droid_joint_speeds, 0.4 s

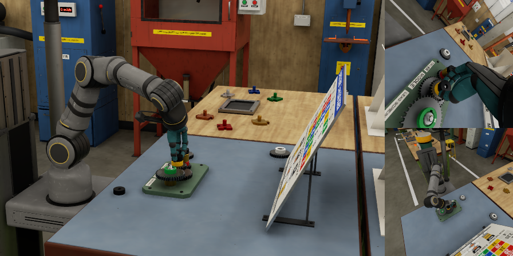R joints 2 17 -30 83 40 100 -118, 425 -78 71, 0 -1 -100, 7 100 -1, 22, tips 13 22 104, 20 57 105, 5 56 104. Torso joints 358. Base. Camera 818 -1370 558, -25 92 -29, 96 27 1

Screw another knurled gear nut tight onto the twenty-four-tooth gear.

[-0.17, -0.95, 0.24, 0.94, -0.65, -1.61, 2.20, 0.90, -0.004, -0.020, 0.008, 0.002, 0.011, 0.003, 0.000, 0.010, 0.002, 0.000, 0.000, 0.000, 0.000]
